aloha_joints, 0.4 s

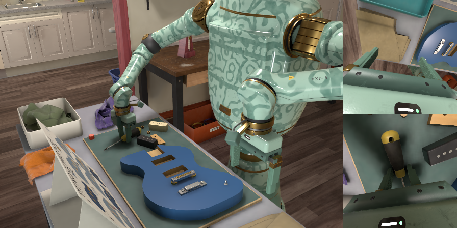R joints 43 59 -73 93 -140 76 0, 389 -360 27, 1 0 -100, -28 96 0, 38. L joints 114 77 -120 125 116 -94 75, 353 352 264, 0 -1 -100, -1 -100 1, 110. Torso joints 410. Base. Camera 818 800 733, -44 -78 -44, -86 51 -3
[1.988, 1.344, -2.090, 2.182, 2.028, -1.643, 1.305, 1.00, 0.747, 1.023, -1.271, 1.629, -2.445, 1.324, -0.003, 0.34, 0.410, 0.000, 0.000, 0.000]

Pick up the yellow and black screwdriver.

[1.987, 1.331, -2.088, 2.193, 2.028, -1.641, 1.328, 1.00, 0.757, 1.036, -1.270, 1.651, -2.444, 1.340, -0.003, 0.00, 0.410, 0.000, 0.000, 0.000]
